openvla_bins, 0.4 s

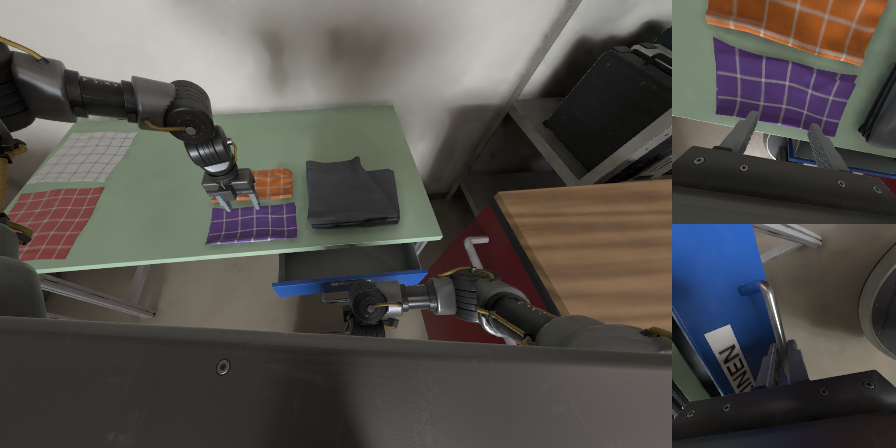R 59 234 738, -5 -8 100, 8 99 8, 12. L -265 -53 667, 0 53 85, 100 -8 5, 70. Base. Head 3 58. Camera 1452, 0 -53 -85

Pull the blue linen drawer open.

129 135 124 128 128 128 0 128 128 128 128 128 128 162 128 128 128 128 128
